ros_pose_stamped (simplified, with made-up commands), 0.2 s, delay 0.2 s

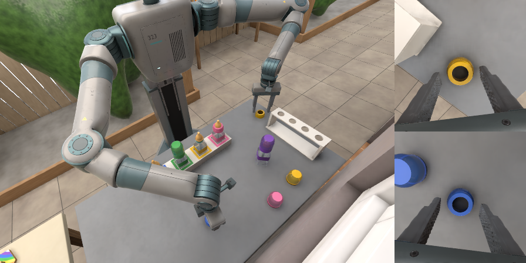R 700 -188 46, 0 0 -100, 99 -13 0, 68. L 393 362 44, 0 -1 -100, -60 -80 0, 68. Base. Camera 863 -262 760, -59 27 -76, 52 85 -10
right_pose: {position: {x: 0.7002, y: -0.1884, z: 0.0464}, orientation: {x: -0.751, y: -0.660, z: 0.001, w: 0.001}}
right_gripper: {position: 0.0682}
left_pose: {position: {x: 0.3929, y: 0.3620, z: 0.0445}, orientation: {x: 0.948, y: -0.319, z: 0.003, w: 0.002}}
left_gripper: {position: 0.0676}
base: {forward: 0.0000, left: 0.0000, turn_left: 0.000}

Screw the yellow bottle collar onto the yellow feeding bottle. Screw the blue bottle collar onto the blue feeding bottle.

right_pose: {position: {x: 0.6999, y: -0.1884, z: 0.0144}, orientation: {x: -0.751, y: -0.660, z: 0.001, w: 0.001}}
right_gripper: {position: 0.0472}
left_pose: {position: {x: 0.3932, y: 0.3620, z: 0.0149}, orientation: {x: 0.948, y: -0.318, z: 0.002, w: 0.002}}
left_gripper: {position: 0.0466}
